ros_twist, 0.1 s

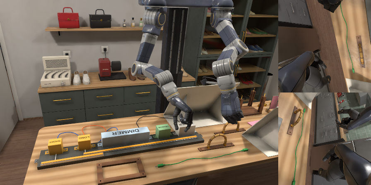R 544 -210 189, 38 -25 -89, 57 82 2, 13, tips 16 27 124, 16 66 125, 7 43 74, -10 40 66, -22 39 59. L 601 14 249, -4 72 -69, -59 54 60, 13, tips 15 -27 124, 15 -67 125, 6 -43 74, -10 -40 66, -22 -39 59. Base. Camera 1245 -595 704, -88 23 -41, 24 97 3

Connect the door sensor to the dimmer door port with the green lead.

right_twist: {linear: {x: 0.009, y: -0.058, z: -0.064}, angular: {x: -0.06, y: 0.05, z: -0.56}}
right_gripper: {position: 0.012}
right_thumb: {thumb_x: 0.000, thumb_y: 0.000, thumb_z: 0.000}
right_index: {index_x: 0.000, index_y: 0.000, index_z: 0.000}
right_middle: {middle_x: 0.000, middle_y: 0.000, middle_z: 0.000}
right_ring: {ring_x: 0.000, ring_y: 0.000, ring_z: 0.000}
right_little: {little_x: 0.000, little_y: 0.000, little_z: 0.000}
left_twist: {linear: {x: -0.034, y: 0.106, z: -0.085}, angular: {x: -0.20, y: -0.26, z: 0.60}}
left_gripper: {position: 0.012}
left_thumb: {thumb_x: 0.000, thumb_y: 0.000, thumb_z: 0.000}
left_index: {index_x: 0.000, index_y: 0.000, index_z: 0.000}
left_middle: {middle_x: 0.000, middle_y: 0.000, middle_z: 0.000}
left_ring: {ring_x: 0.000, ring_y: 0.000, ring_z: 0.000}
left_little: {little_x: 0.000, little_y: 0.000, little_z: 0.000}
cmd_vel: {linear: {x: 0.000, y: 0.000}, angular: {z: 0.00}}
